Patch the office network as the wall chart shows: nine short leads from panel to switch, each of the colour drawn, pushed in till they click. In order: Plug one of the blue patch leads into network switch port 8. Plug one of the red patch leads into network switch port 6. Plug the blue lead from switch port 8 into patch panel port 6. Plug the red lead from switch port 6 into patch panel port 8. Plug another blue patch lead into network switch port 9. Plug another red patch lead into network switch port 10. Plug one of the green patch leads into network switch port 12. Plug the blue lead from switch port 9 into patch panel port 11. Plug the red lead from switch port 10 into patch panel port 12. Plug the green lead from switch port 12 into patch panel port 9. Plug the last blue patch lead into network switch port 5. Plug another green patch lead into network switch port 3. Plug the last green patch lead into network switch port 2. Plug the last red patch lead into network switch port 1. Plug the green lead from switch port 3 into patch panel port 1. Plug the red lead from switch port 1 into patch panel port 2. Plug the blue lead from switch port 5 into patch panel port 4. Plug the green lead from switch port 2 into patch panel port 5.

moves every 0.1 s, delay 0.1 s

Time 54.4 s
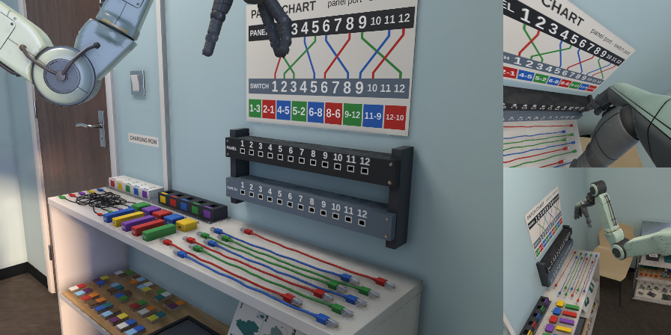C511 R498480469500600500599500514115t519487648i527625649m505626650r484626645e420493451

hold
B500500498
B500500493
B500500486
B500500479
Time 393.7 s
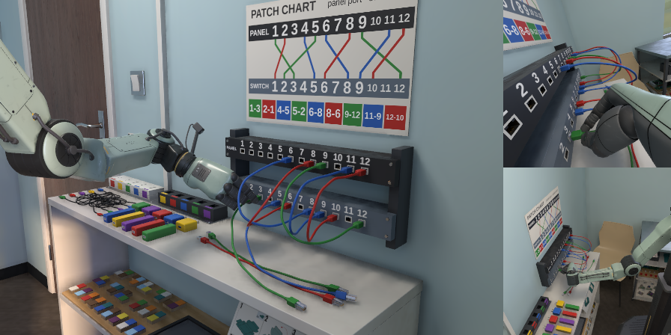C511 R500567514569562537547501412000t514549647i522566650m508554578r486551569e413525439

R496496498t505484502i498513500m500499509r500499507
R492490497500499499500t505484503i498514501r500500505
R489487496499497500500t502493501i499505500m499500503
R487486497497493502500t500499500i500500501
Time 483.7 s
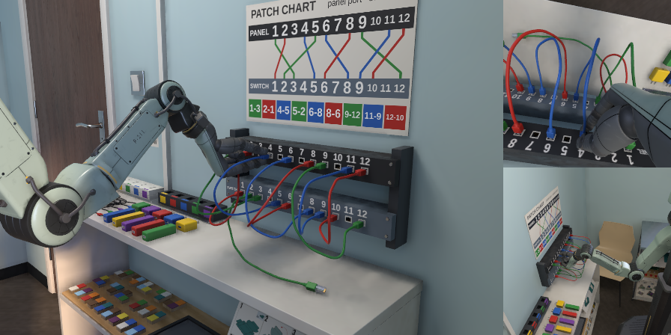C511 R506541509593508536485597518000t518541650i522564651m508554576r486551567e417547424

R503499504
hold
hold
R502499502t503527491i504478491m500500501r500500501
R501499501t502514495i501492497m500499506r500498505
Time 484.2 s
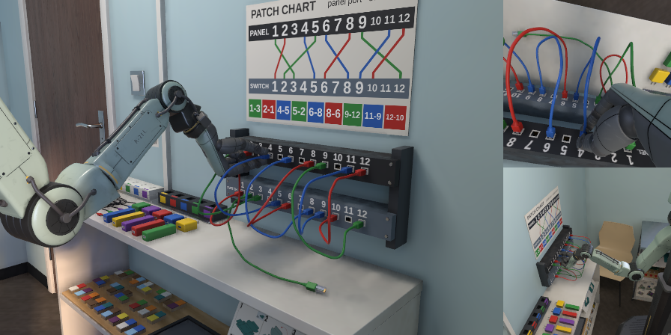C511 R506541509592508537485597517000t518541650i522564651m508554576r486551568e417547423

R499499499501501501500t501500498i499507499m500498509r500500508
R497499498502501503500t501494498i498515500m500500508r500498510
R497498496506500512500t502492499i499513499m500500508r500498509
R498497496510500522500t501493500i499509499m500500506r500499508
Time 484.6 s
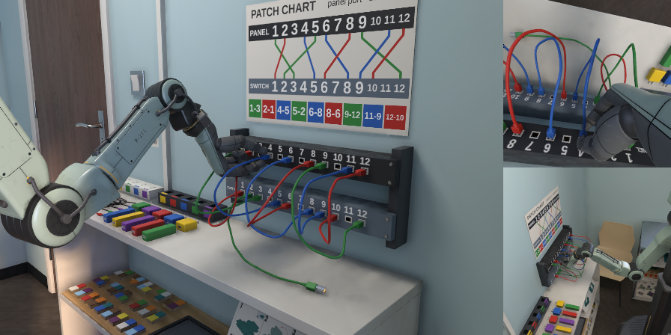C511 R505540508591514538477595522009t519537648i521577651m508553586r487548578e418547423

R500496498513499528500t500497500i500501499r500500506
R502496499514499530500t499500500i500498500
R503495498515499530500t500501500r500500499
R503495497515499531500r500500497
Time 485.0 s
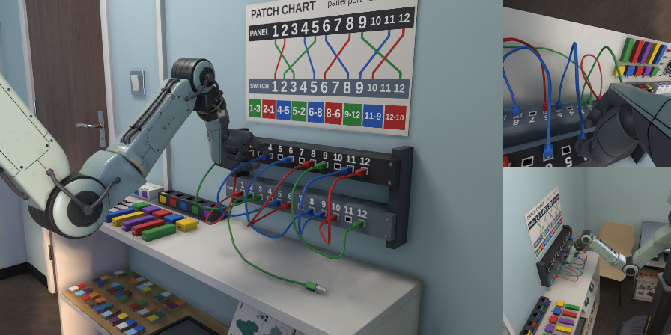C511 R505540508579542545440570539011t519534648i521578650m508552590r486548583e430542424

R503496497514498531500
R504497497515498531500r500500498
R504497497515499532500
R504498496514499529500
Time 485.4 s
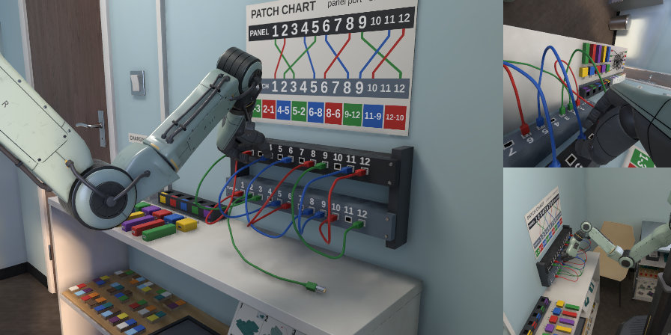C511 R505539507553562558417526549011t519535648i521577650m508552590r487548580e443538420

R503498497512498524500
R502499498508499515500
R501499499503500506500
hold
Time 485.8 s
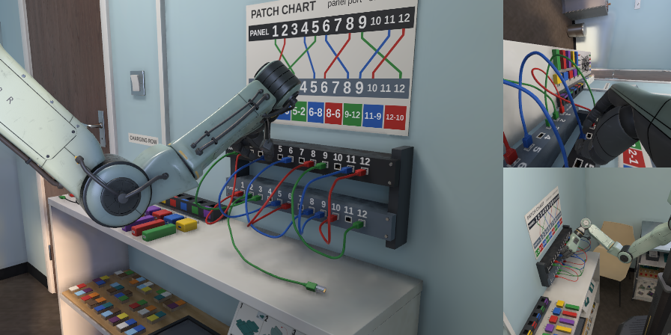C511 R506539506537565566413500549011t520535648i521577650m508552590r487548580e447536416

hold
hold
Rt500499500
Rt500503500i500496500
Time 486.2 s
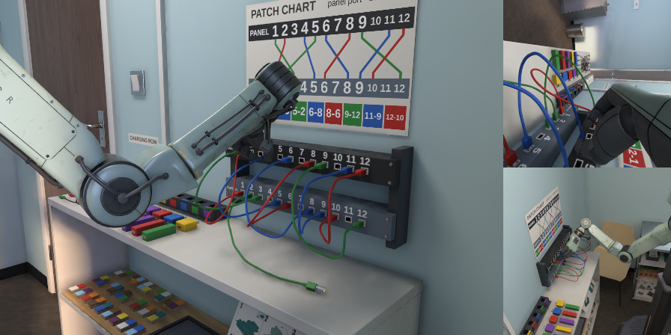C511 R506539506537565566413500549011t520535648i521577650m508552590r487548580e447536416

Rt500504500i501495500
Ri501495500
R500500500t500504500i501495500
Rt500504500i500495500
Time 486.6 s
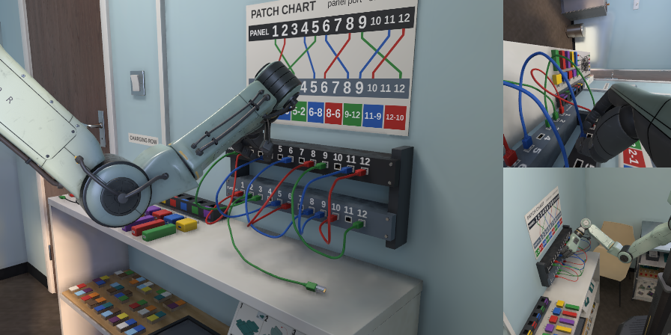C511 R506539506537565566413500549005t520538649i522572650m508552590r487548580e447536416

Rt500504500i500495500
Rt500504500i501495500
Rt500501500i500498500
Rt501517495i503482494m500500498r500500498
